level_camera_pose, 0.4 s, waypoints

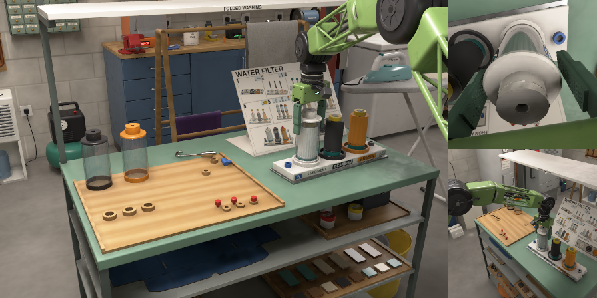R 253 451 1275, 0 100 0, -82 0 -58, 85. Base. Camera 592, 0 38 93, 100 0 0
R563613569500600500418500442085 B500500500

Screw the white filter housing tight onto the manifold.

R563613569500600500469500405085
